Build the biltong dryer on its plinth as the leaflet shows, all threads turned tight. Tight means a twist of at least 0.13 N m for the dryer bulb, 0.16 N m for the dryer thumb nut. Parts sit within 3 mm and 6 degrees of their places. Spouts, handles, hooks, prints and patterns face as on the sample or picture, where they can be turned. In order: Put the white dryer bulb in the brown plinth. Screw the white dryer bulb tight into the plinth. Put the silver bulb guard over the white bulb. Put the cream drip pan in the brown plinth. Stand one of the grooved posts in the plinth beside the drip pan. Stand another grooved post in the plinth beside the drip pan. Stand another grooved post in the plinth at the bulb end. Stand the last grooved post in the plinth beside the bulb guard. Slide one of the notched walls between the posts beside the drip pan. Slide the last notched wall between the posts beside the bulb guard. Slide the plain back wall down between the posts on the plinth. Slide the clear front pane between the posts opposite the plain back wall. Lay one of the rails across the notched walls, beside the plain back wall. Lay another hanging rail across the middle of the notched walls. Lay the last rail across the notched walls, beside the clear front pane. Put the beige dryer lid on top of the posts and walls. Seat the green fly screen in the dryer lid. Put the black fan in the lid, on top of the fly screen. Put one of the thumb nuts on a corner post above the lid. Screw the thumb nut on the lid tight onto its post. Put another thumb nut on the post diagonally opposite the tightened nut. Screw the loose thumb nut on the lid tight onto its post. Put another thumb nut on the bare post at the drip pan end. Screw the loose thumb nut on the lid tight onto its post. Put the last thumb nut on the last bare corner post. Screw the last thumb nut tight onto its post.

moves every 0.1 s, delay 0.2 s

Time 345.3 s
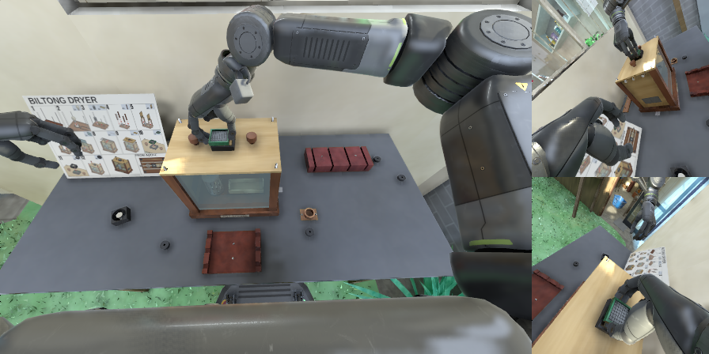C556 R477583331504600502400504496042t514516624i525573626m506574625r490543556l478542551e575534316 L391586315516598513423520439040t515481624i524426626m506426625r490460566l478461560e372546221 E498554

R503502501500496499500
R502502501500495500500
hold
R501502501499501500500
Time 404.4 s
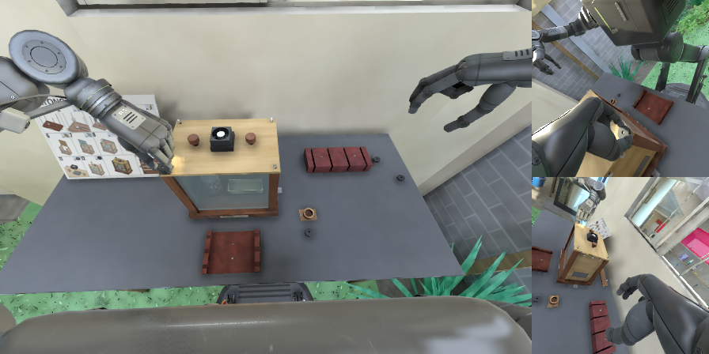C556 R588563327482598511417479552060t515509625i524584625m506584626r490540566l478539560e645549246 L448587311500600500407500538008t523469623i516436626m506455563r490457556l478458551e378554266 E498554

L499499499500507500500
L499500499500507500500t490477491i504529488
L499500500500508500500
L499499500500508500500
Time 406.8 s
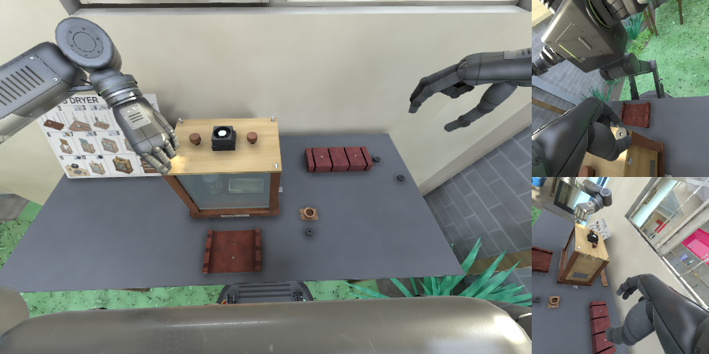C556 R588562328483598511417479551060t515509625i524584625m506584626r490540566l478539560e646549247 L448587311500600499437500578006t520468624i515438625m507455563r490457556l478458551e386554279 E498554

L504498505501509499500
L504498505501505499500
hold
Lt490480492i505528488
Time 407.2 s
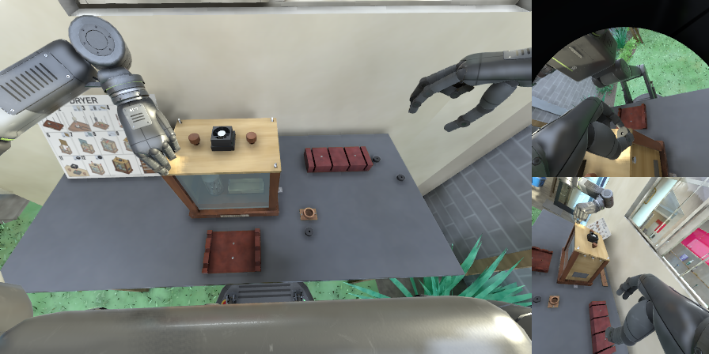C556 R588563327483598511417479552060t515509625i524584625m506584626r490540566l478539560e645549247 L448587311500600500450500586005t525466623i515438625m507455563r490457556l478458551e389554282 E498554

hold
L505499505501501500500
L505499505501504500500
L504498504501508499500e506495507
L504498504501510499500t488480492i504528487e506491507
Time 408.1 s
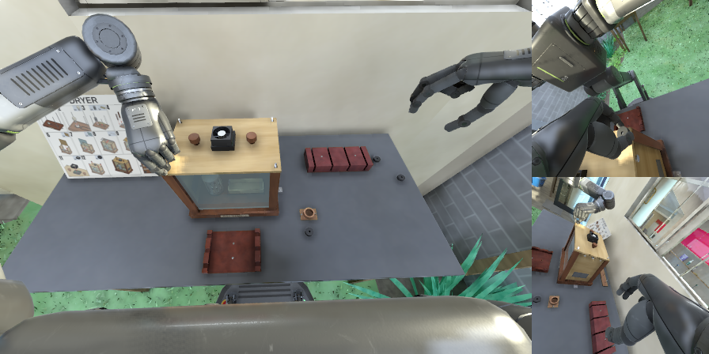C556 R588562327483598511417479552060t515509625i524584625m506584626r490540566l478539560e645549247 L448587311500600500465500594004t526465623i515437625m507455563r490457556l478458551e390552284 E498554

hold
L501500502500500500500
hold
Lt485481492i506529487
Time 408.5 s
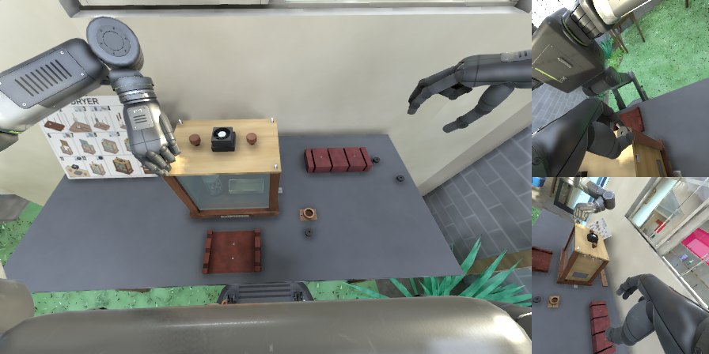C556 R588563328483598511417479552060t515509625i524584625m506584626r490540566l478539560e645549247 L448588312500600500465500594004t526465623i515437625m507455563r490457556l478458551e391552285 E498554

hold
Lt487484494i505525490
Lt494493498i502511497
Lt500501500i500499500
Lt500501500i500499500
Lt499502500i500499500
Lt497503500i500499499
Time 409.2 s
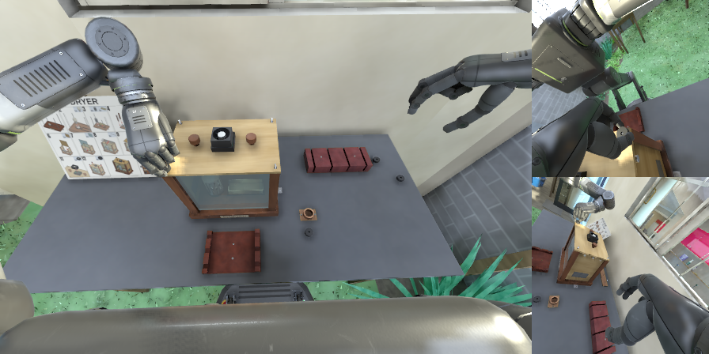C556 R588563328483598511417479552060t515509625i524584625m506584626r490540566l478539560e645549246 L448588311500600499465500594005t527466623i515436625m507455563r490457556l478458551e390552284 E498554

Lt497506500i500497499m500500501
Lt492511501i500493499m500502504r500501502l500500503
Lt489513501i500492500m500500506r500502506l501502505
Lt491508501i500496500m500500506r500502504l501503505
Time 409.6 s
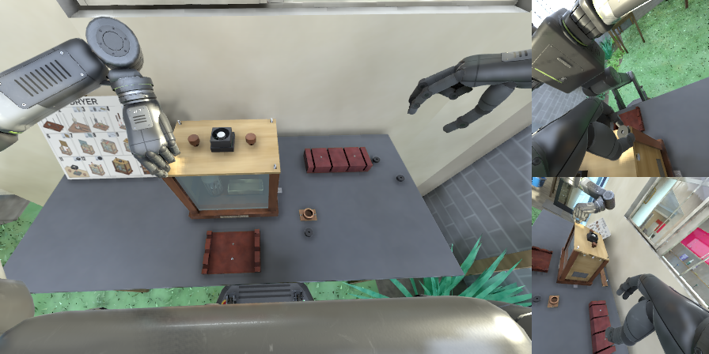C556 R588563328482598511417479552060t515509625i524584625m506584626r490540566l478539560e645549246 L448588312500600500466500594010t527469623i515433625m507455563r490457556l478458551e390552284 E498554

L499499499500499500500t495502501i500500501m500500506r500502506l501502504
L500498500501491499500m500500505r500501505l500500503
L502498502501481499500m500500504
L501499501500476500500l500500502
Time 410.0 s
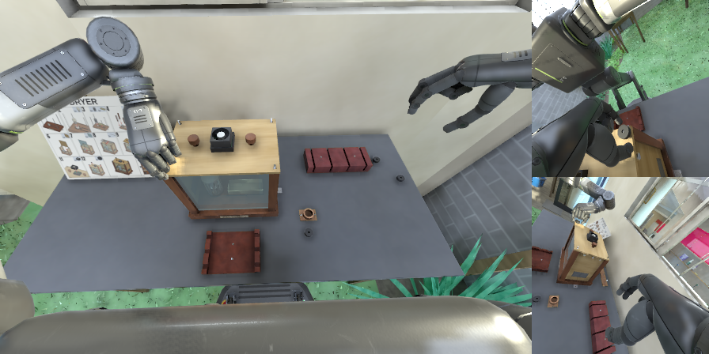C556 R588563328482598511417479552060t515509625i524584625m506584626r490540566l478539560e645549246 L448588312500600500465500594023t516480624i515427625m507456570r490459561l479461556e390552284 E498554

L500499500500475500500r500500501
L499499499500475499500
L499499499500475499500e487497482
L499500500500475500500
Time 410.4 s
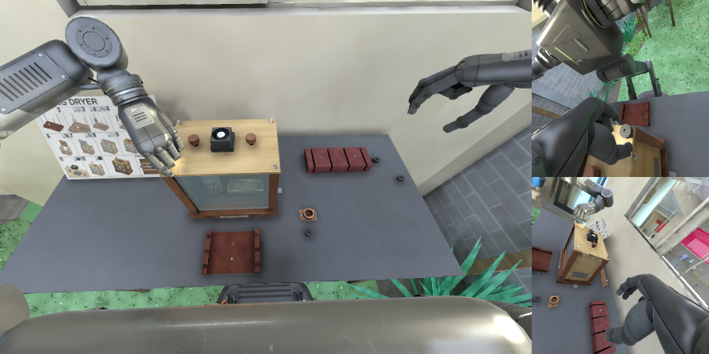C556 R588563328482598511417479552060t515509625i524584625m506584626r490540566l478539560e645549246 L449588312500600501437499577022t516479625i515428626m507456574r490460565l478461559e386552279 E498554

L499499500500475500500
L499499499500475499500
L500500499500475499500
L499500500500475500500
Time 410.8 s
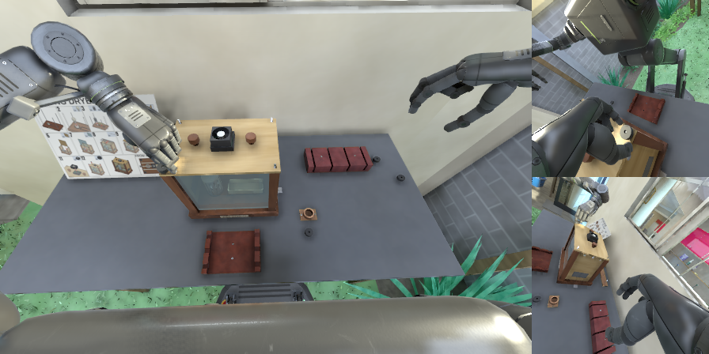C556 R588563327482598511417479552060t515509625i524584625m506584626r490540566l478539560e645549246 L449587312500600500412500548022t516479625i515428626m507456574r490460566l478461559e380551270 E498554

L499499500500475500500
L499499500500475500500
L500499500500475500500e492496480
L500499500501475500500
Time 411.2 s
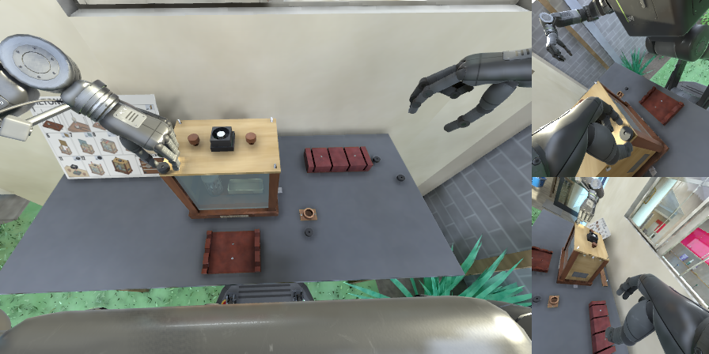C556 R588563327482598511417479552060t515509625i524584625m506584626r490540566l478539560e645549246 L449587312500600500401500511022t516479625i515428626m507456574r490460566l478461559e376551261 E498554

L500500500501476499500
L500500499500484499500
hold
L499499501500499500500
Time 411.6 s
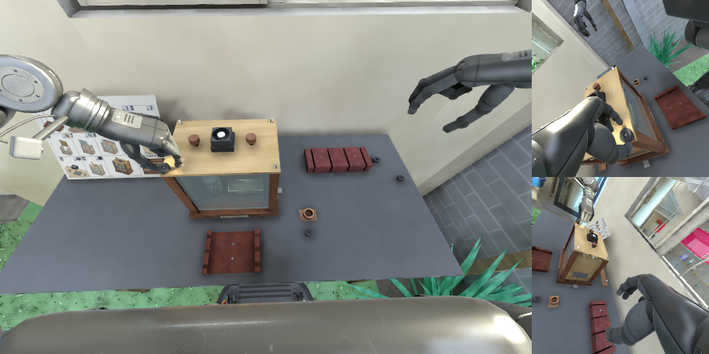C556 R588563328482598511417479552060t515509625i524584625m506584626r490540566l478539560e645549246 L449588312500600501404500474022t515479625i515428626m507456574r490460566l478461559e373550253 E498554

Lt500498500i500501500
hold
hold
Lt499499500i500501500
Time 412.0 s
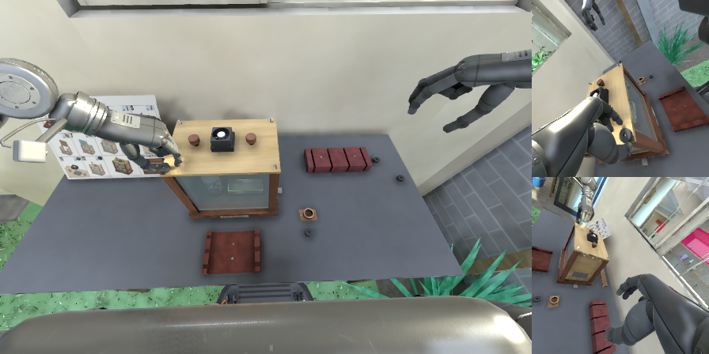C556 R588563328482598511417479552060t515509625i524584625m506584626r490540566l478539560e645549246 L449588312500600501405501469021t516478625i515428626m507456574r490460566l478461559e373550252 E498554

hold
hold
L498500498
L497500497
L497500498
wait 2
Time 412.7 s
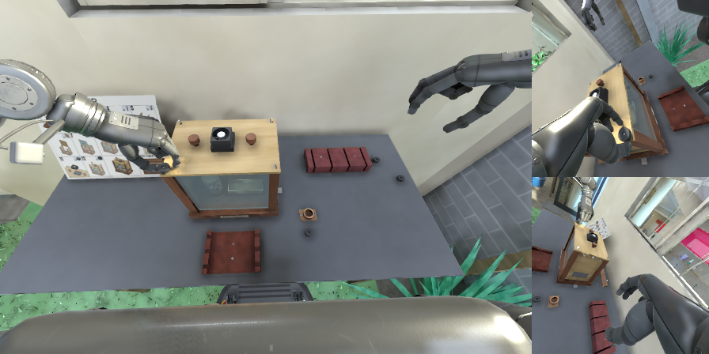C556 R588563328482598511417479552060t515509625i524584625m506584626r490540566l478539560e645549246 L448588312500600501405501469020t515477625i515429626m507456574r490460566l478461559e373550251 E498554

Lt500496500i500504500
Lt500494500i500506500
Li500506500
Lt500495500i500506500
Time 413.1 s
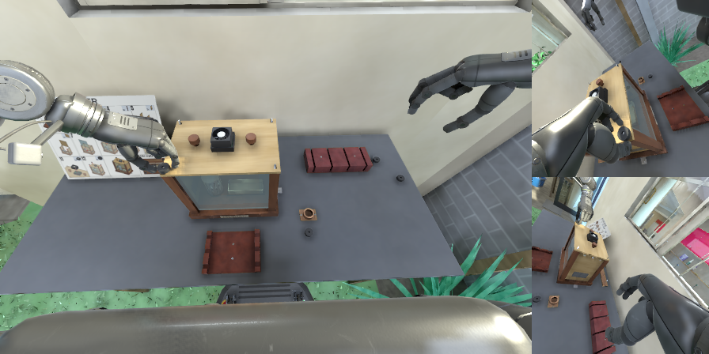C556 R588563328482598511417479552060t515509625i524584625m506584626r490540566l478539560e645549246 L448588311501600501405501469017t515475625i515431626m507456574r490460566l478461559e372550250 E498554

Lt500500499i500506500
Lt500498499i500503499
Lt501488497i502512496m500500499r500500499l501500499
Lt503477493i504521492m500500497r500500497l501500497
Lt503470489i505527488
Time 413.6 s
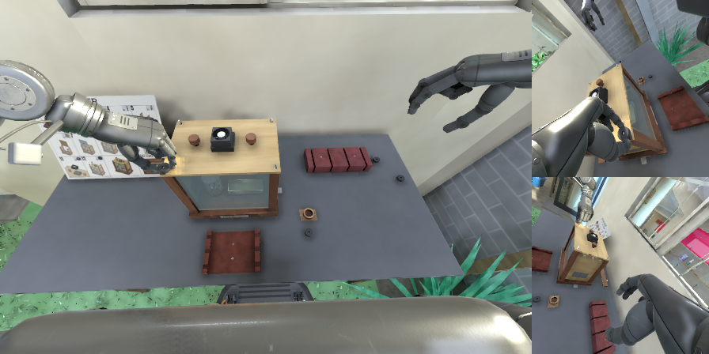C556 R588563328482598511417479552060t515509625i524584625m506584626r490540566l478539560e645549246 L448588312501600501405501469012t515473624i515436626m507456574r490460566l478461559e372550250 E498554

Lm500500497r500500497
Li504527488m500500497r500500497l500500498
Lm500500497l501500498
Lm500500497r500500497l501499498
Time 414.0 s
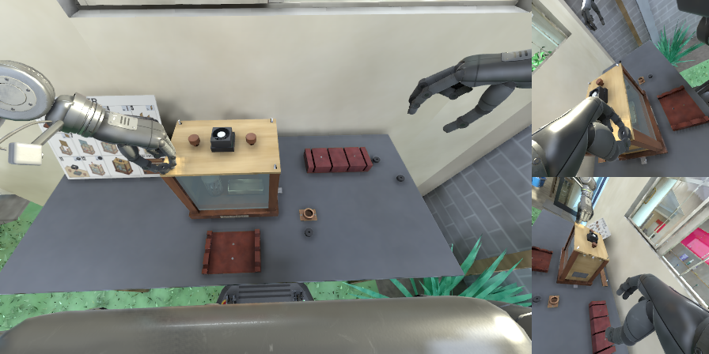C556 R588563328482598511417479552060t515509625i524584625m506584626r490540566l478539560e645549246 L448588312501600501405501469009t515470624i516437625m507456571r490460562l479461556e373550250 E498554

L500499499500502500500m500500497r500500497l500499498
L500499499500509500500
L500499499500516501500m500500497r500499498l500500498
L500499499499520501500
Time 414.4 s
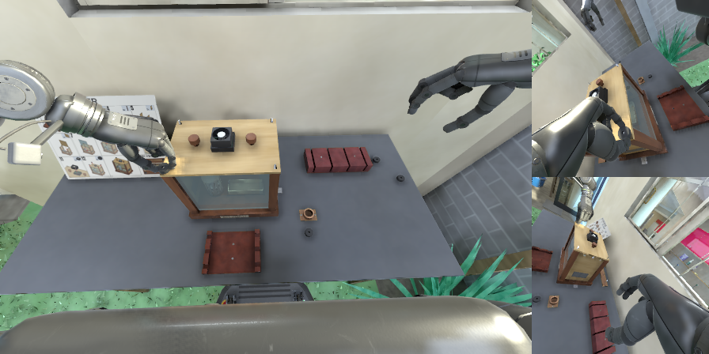C556 R588563328482598511417479552060t515509625i524584625m506584626r490540566l478539560e645549246 L448588312501600501404501471009t516470624i517437625m507456567r490460559l479460553e373550250 E498554

L500499498499521500500
L500499498500521500500t498472489m500499498r499499499l500499499e506499516
L500499497500521500500
L499499497500516500500
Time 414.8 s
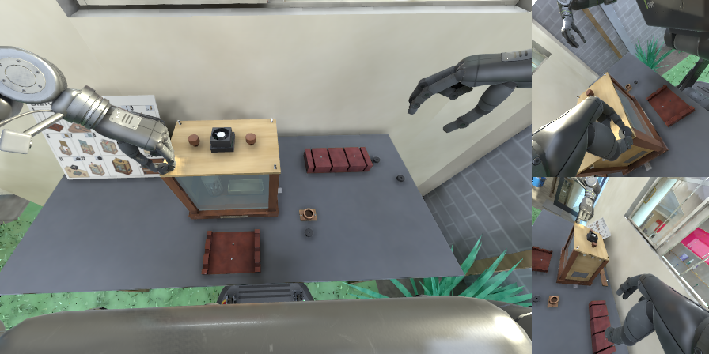C556 R588563327482598511417479552060t515509625i524584625m506584626r490540566l478539560e645549246 L448588312500600500400500499009t521470624i517437625m507456564r490459558l479460552e374551256 E498554

L499499497499511500500t492473489i504528488r500499499l500499499
L499499498500508500500
L499499500500507500500
L500499501500507500500
